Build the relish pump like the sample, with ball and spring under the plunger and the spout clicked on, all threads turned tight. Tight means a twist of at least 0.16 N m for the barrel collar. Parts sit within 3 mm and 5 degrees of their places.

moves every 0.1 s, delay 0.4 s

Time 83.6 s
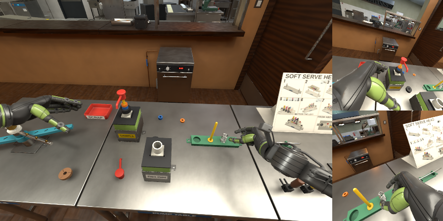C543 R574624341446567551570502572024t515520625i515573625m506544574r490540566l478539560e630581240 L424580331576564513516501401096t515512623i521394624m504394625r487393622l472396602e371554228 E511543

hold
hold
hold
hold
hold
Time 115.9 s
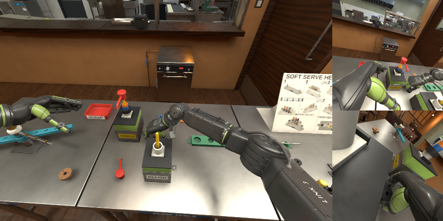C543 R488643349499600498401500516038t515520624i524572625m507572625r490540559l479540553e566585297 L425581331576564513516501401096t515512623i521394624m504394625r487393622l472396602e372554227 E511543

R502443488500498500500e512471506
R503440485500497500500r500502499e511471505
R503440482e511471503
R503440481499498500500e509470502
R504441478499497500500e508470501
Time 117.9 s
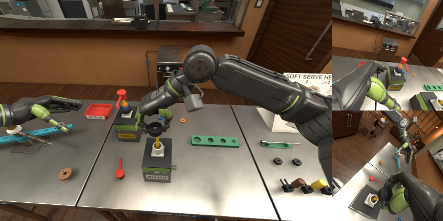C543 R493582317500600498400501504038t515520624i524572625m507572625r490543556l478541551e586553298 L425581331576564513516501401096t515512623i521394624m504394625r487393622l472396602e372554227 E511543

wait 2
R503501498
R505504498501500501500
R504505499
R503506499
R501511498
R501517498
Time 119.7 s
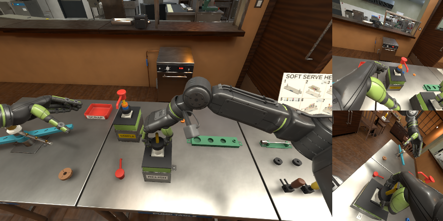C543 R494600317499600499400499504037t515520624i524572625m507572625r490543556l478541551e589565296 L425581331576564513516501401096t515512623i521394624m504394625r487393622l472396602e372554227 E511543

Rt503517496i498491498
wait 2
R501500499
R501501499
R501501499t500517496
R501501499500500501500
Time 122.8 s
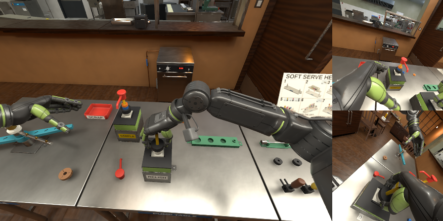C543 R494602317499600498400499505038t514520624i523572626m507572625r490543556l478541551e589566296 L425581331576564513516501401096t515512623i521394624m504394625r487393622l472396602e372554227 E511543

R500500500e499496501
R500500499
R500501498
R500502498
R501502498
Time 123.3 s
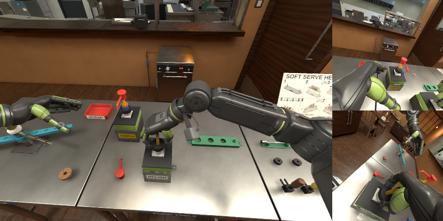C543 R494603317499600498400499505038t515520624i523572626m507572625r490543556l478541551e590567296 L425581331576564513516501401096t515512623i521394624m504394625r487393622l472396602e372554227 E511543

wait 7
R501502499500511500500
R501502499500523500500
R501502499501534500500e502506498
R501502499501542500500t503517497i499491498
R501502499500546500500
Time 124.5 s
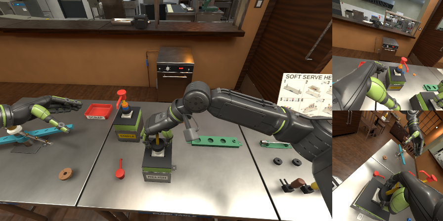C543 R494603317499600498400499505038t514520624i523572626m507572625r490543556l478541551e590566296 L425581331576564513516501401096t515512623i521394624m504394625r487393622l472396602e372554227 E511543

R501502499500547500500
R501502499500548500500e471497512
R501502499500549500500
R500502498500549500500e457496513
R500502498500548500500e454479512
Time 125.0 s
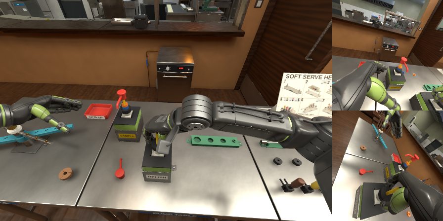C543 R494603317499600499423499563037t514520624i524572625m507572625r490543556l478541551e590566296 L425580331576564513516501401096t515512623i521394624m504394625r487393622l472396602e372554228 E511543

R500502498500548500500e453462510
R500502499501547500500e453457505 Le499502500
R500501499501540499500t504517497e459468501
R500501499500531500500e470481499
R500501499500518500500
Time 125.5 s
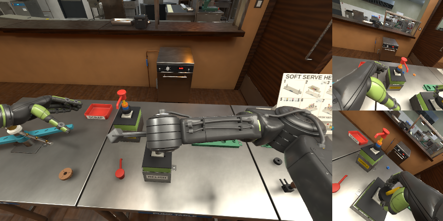C543 R494603317499600500501500600037t514520624i524572625m507572625r490543556l478541551e571561302 L425581331576564513516501401096t515512623i521394624m504394625r487393622l472396602e372554227 E511543

hold
hold
Rt505518496m499492498
hold
hold
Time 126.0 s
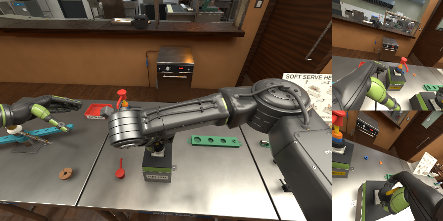C543 R494603318500600501560499580038t514520624i524572625m507572625r490543556l478541551e555547303 L425581331576564513516501401096t515512623i521394624m504394625r487393622l472396602e372554228 E511543

Rt502510499i499495499m500495499
R500501499500499500500t499501500i500499500m501499500
R500501499500497500500t499498500i500502500m501502500
R500501499500494500500t500496500i500504500m500504500
R501500499500486500500t500495500i500505500m500505500r500499502l500500501
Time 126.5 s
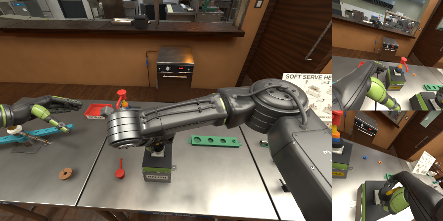C543 R494604318500600501561499579037t515520624i524572625m506572625r490543556l478541551e554547303 L425581331576564513516501401096t515512623i521394624m504394625r487393622l472396602e372554228 E511543

R501499499500477501500i500504500m500505500r500498504e518492499
R501498499500466501500t500499500m500502500r500497505l501498505
R502498499500457500500t501500500r500499506l500499503
R502498499500454500500
R501498499500454500500r500500504l501498503e542497491
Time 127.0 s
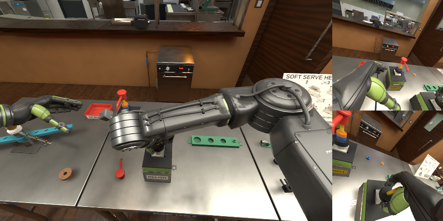C543 R494604318500600501551499586046t514516624i524577625m506577625r490543556l478542552e557546303 L425581331576564513516501401096t515512623i521394624m504394625r487393622l472396602e372554227 E511543

R500499499500453500500r500500502l501498503
R500499499501453500500r500500502l501499503
R501499499500456500500
R501499500500458501500e519496491
R500499500500461501500l500500501
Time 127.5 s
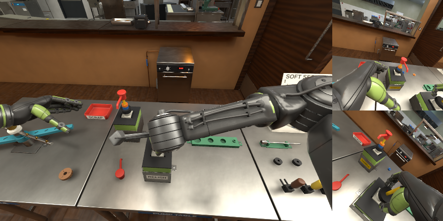C543 R494604317499600500477500597049t515514624i524579625m506579625r490541564l478540556e577543300 L425581331576564513516501401096t515512623i521394624m504394625r487393622l472396602e372554227 E511543

R500499500500464501500
R501500499499466500500
R501499499500469500500
R501499499500474501500
R501499498500484501500
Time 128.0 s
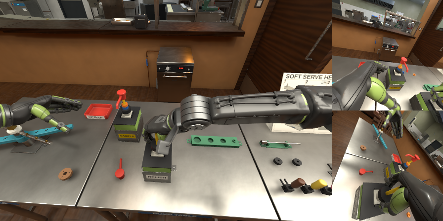C543 R493603317499600500413499550049t515514624i524579625m506579625r490541566l479539559e590543295 L425581331576564513516501401096t515512623i521394624m504394625r487393622l472396602e371554227 E511543

hold
hold
hold
hold
hold
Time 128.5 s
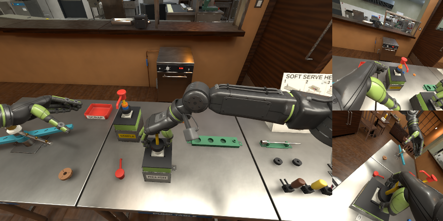C543 R493603317498600498400498503049t515514624i524579625m506579625r490540566l479539559e590551296 L425581331576564513516501401096t515512623i521394624m504394625r487393622l472396602e372554227 E511543

Rt500505500i500495500m500495500
hold
Rt500505500i500495500m500495500
Rt500499500i500495500m500495500
R500499499t500499500i500495500m500495500
Rt500501500i500499500m500499500
Rt501510499i500499499m500499499r500500499l500501499
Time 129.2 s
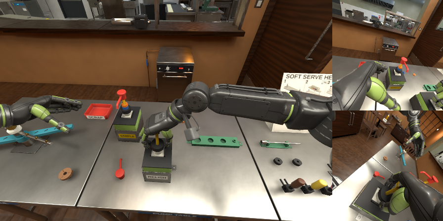C543 R493603317498600498400498502043t515517624i524575625m506575625r490540566l479539559e590551296 L425581331576564513516501401096t515512623i521394624m504394625r487393622l472396602e372554227 E511543

Rt501517497i499496499m500497498r500500497l501501498
Rt501520496i499493498m500493497l501500497
Rt501517497i499492499r500500497l501500497
R501498499501506500500t501517497i499490498m500491498r500500497
R501497499501516500500r500500497l500500498
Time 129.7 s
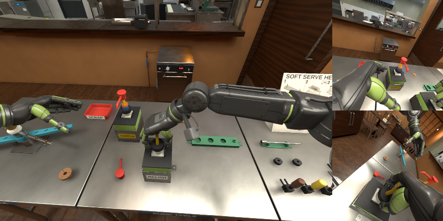C543 R493603317498600498400498502039t515518625i524572625m506572625r490541565l479539559e590551296 L425581331576564513516501401096t515512623i521394624m504394625r487393622l472396602e372554227 E511543

R501497499500526500500m500492498r500500497l500500498e503475496
R501497499500532500500t502518496l500501498e500475497
R501497498500534500500r500501497l500501498e497498501
R501498498500539500500e495519505
R501499500500545500500r500501498l500501498
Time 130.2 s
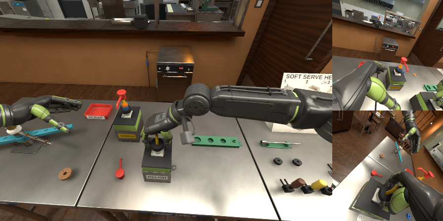C543 R493603317498600499402499518037t514519624i524572625m506571625r490540561l479539555e591549295 L425581331576564513516501401096t515512623i521394624m504394625r487393622l472396602e372554227 E511543

R501499500500548501500
R501497499500548501500
R500498498500548500500r499501499l500501499
R500499499500548500500
R501500499500548500500
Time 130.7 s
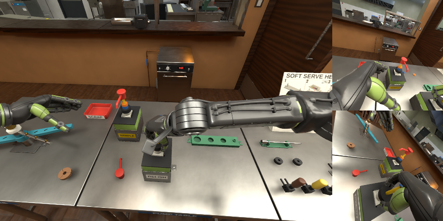C543 R494603318499600500439500579037t514519624i524572625m506572625r490541557l478541552e588547297 L425580331576564513516501401096t515512623i521394624m504394625r487393622l472396602e371554227 E511543

R501500498500547499500e452502506
R500499498500541499500e460495503
R500499498500532500500t504518496r500501500e469491500
R501499498499519500500
hold
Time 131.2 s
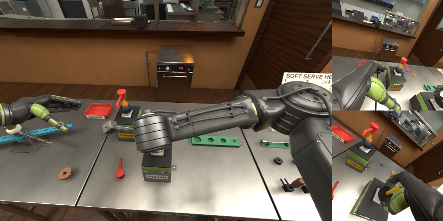C543 R494603318499600501523500597037t514519624i524572625m506572625r490542556l478542551e568548302 L425580331576564513516501401096t515512623i521394624m504394625r487393622l472396602e372554227 E511543

R501498498500501500500
hold
hold
R500499499t502515497i499492498m500493498
R500499499500499500500t501506499i499497499m500497499
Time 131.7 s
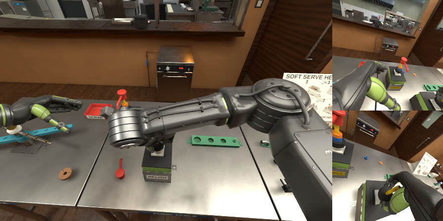C543 R494603318500600501559500581037t515519624i524572625m506571625r490543556l478542551e555547303 L425580331576564513516501401096t515512623i521394624m504394625r487393622l472396602e372554227 E511543

R501499499500497500500t500499500i500501500m500501500
R501499499500494500500t500497500i500503500m500503500
R501498499500486500500t500496500i500504500m500505500
R501498499500477500500t500496500i500505500m500506500r500498503l500499503
R501499499500466501500t500498500r500497504
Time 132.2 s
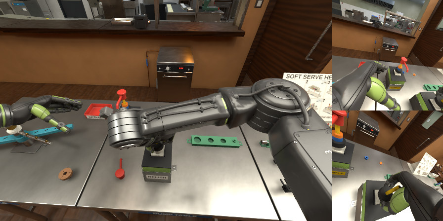C543 R494603318500600501558499582039t515519624i524573625m506572625r490543556l478542551e555547303 L425580331576564513516501401096t515512623i521394624m504394625r487393622l472396602e372554227 E511543

R502499499500457500500r500498506l501498506e539494496
R502499499500454500500r500500504l500499503
R501499499500454500500r500500503l500500503
R501500499500453500500r500500502l500500502e539503489
R500499499500453500500r500500502
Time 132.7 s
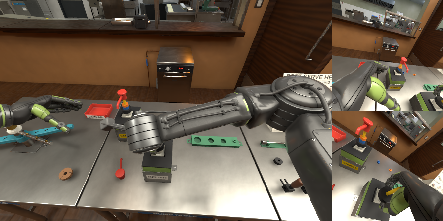C543 R494603318499600500518500598049t515514624i524579625m506579625r490540560l478541553e564545303 L425581331576564513516501401096t515512623i521394624m504394625r487393622l472396602e372554227 E511543

R500499499500456500500r500500502
R500499499500460501500r500500502l501500501e520496491
R501499499499462501500
R501499500499464500500
R500499500500465500500l500499501
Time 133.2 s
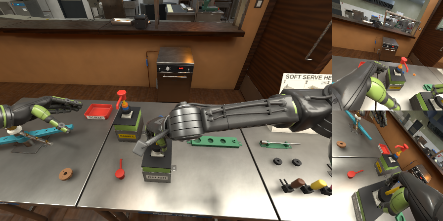C543 R494604318500600500436500577050t515514624i524579625m506579625r490540564l478540558e585545298 L425581331576564513516501401096t515512623i521394624m504394625r487393622l472396602e372554227 E511543

R501500499500468501500
R501500498500473501500
R501499498500484500500
hold
R501499498501499500500
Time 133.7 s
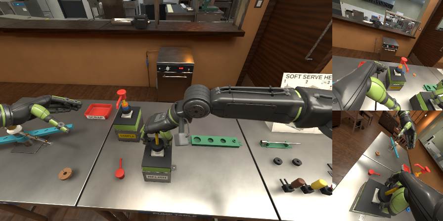C543 R493603318499600499402499519050t515514624i524579625m506579625r490540566l479539559e591547295 L425581331576564513516501401096t515512623i521394624m504394625r487393622l472396602e372554227 E511543

hold
R501500499500500500500t500505500i499495500m500495500
hold
R501499499t500505500i500495500m500495500
Rt500499500i500495500m500495500
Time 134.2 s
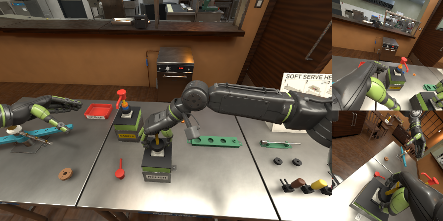C543 R493603317498600499400498499050t515514624i524579625m506579625r490540566l478539560e590552296 L425581331576564513516501401096t515512623i521394624m504394625r487393622l472396602e372554227 E511543

Rm500495500
Rt500503500i500499500m500499500
Rt501512498i500498499m500498499r500500498l501500498
R501499499t501519497i499495499m500496498r500500497
R501499499500502500500t501518496i499493498m500493497l501501497
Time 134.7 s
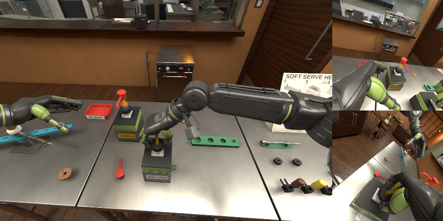C543 R493603317499600499400498499041t515517624i524573625m506573625r490540566l478539560e590552296 L425581331576564513516501401096t515512623i521394624m504394625r487393622l472396602e372554227 E511543

R501499499500511500500t501517496i499491498m500491497r500500497
R501498499500522500500t501517497r500500497l501500498
R500498499501530500500r500500497l500500498
R500498499501533500500r500500497l500500498
R501498499500535501500e496487500
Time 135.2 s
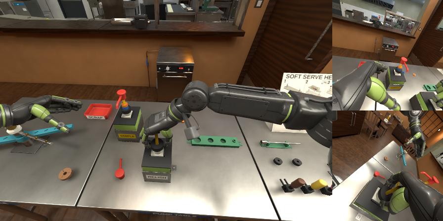C543 R493603317499600498400499502038t515520624i524573625m506573625r490540563l479539557e590552296 L425581331576564513516501401096t515512623i521394624m504394625r487393622l472396602e372554227 E511543

R501498499500538501500i499492499r500501497l500501498
R501498499500540501500
R500498499500543501500
R500498499500547500500r500501498l500501498
R500498499500549500500e455493512
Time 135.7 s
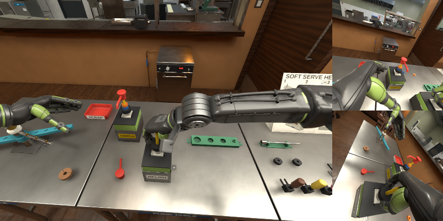C543 R494603318499600499418500557038t515520624i524572625m506573625r490540559l479540554e591543295 L425581331576564513516501401096t515512623i521394624m504394625r487393622l472396602e372554227 E511543

R501499499500550500500
R501499499500550500500t503518496r499502499
R501499498500550500500e453505506
R501499498500544500500
R501499498500534500500
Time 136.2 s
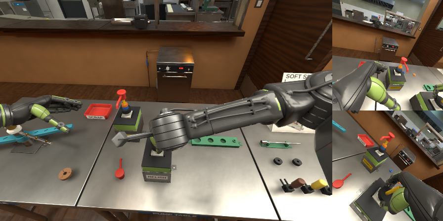C543 R494603318499600500488500599038t515520624i524572625m506573625r490542556l478541551e576541300 L425580331576564513516501401096t515512623i521394624m504394625r487393622l472396602e372554227 E511543

R501500498499521500500
hold
R501499498
hold
hold
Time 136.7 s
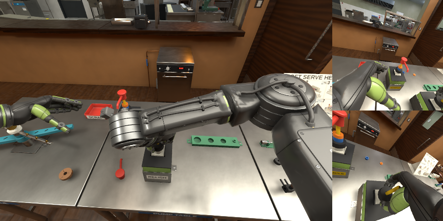C543 R494604318499600501561499579037t515520624i524572625m506573625r490543556l478542551e556544303 L425581331576564513516501401096t515512623i521394624m504394625r487393622l472396602e372554227 E511543

Rt502516497m500492498
R501499498500499500500t501507499i499496499m500496499
R501499498500497500500t500499500i500501500m500501500
R501498499500494500500t500497500i500503500m500503500
R501498499500486500500t500496500i500504500m500504500
R501499499500477500500t500496500i500506500m500505500r500499502l500499501e517492499
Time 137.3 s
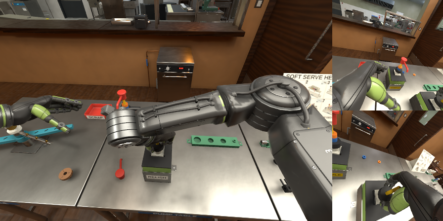C543 R494604318500600501563500577037t515520624i524572625m506573625r490543556l478542551e554545303 L425581331576564513516501401096t515512623i521394624m504394625r487393622l472396602e372554227 E511543

R502499499500466500500i500504500m500503500r500498506l501498506
R502499499500458500500t500499500r500499504l500499504e538504498
R502498499501454500500r501497504l500499503
R501499499501453500500r501498504l500500502
R500499499500453500500
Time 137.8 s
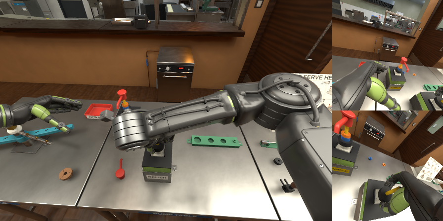C543 R494604318500600500545500589047t515515624i524577625m506577625r490543556l478541551e559543302 L425581331576564513516501401096t515512623i521394624m504394625r487393622l472396602e372554227 E511543

R500499499500454500500r500500502l501500502
R500499499500456500500r499501502l501499503
R501499499500457500500
R501499500499459500500
R501500500499461501500r500500501
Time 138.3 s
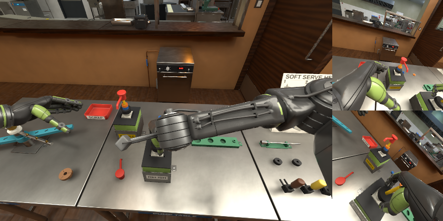C543 R494604318499600500463500593049t515514624i524579625m506579625r491539564l478540557e580545299 L425581331576564513516501401096t515512623i521394624m504394625r487393622l472396602e372554227 E511543

R500500500500465501500
R500499499500469501500
R501499498500476500500
R501499498500488500500
hold
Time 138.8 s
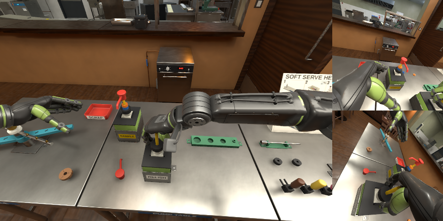C543 R494604317499600499408500539049t515514624i524579625m506579625r490540566l479539559e592548295 L425581331576564513516501401096t515512623i521394624m504394625r487393622l472396602e372554227 E511543

hold
hold
hold
Rt500505500i500495500m500495500
hold
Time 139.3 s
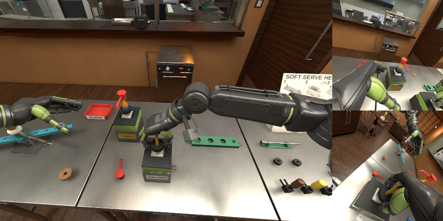C543 R493604317498600498400498506049t515514624i524579625m506579625r490540566l479539560e591553296 L425581331576564513516501401096t515512623i521394624m504394625r487393622l472396602e372554227 E511543

Rt500505500i500495500m500495500
Rt500501500i499495500m500495500
Rt500499500i500495500m500500501
Rt500502500i500499500m500499500
Rt501511498i500498499m500497498r500500498l500501499
Rt501518497i499495499m500493498r500500497l501500497
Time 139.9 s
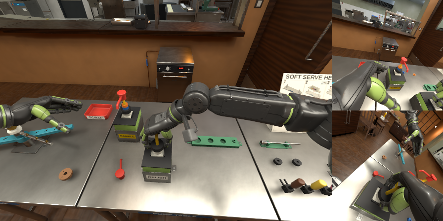C543 R493604317498600498400499506041t515518625i524574625m506574625r490540566l479539560e591553296 L425581331576564513516501401096t515512623i521394624m504394625r487393622l472396602e372554227 E511543

R501499499501504500500t501513498i499495499m500495499r500500497l501500497
R501499499501514500500t500513498i499493499m500493499r500500497l501500497
R501499500500524500500t501513498m500493498r500500497l501500497
R501499499500531500500r500500497e500489499
R501499499500535500500t502514498r500500497l500500498e498501501
R501499499500539501500t502515497m499493498r500501497l500500498
